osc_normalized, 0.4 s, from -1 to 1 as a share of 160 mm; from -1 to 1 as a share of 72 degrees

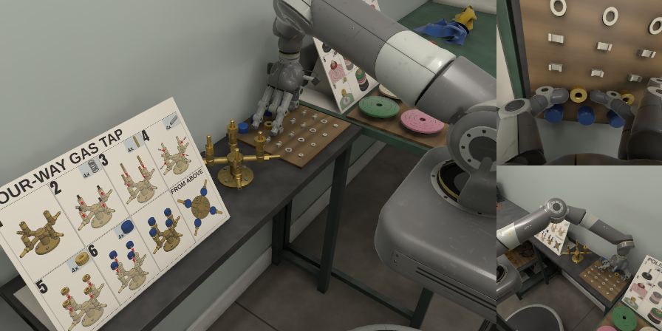R 651 -332 14, 0 2 -100, -9 100 2, 35, tips 0 -30 158, 30 122 159, 0 28 160, -30 125 157. Base. Camera 8 666 727, 49 -62 -61, -79 -62 0

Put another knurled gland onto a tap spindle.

[0.002, 0.000, -0.004, 0.000, 0.000, 0.000, 0.65, 0.000, 0.029, -0.002, 0.000, -0.005, 0.011, 0.000, -0.037, -0.001, 0.000, 0.000, 0.000, 0.000, 0.000, 0.000]
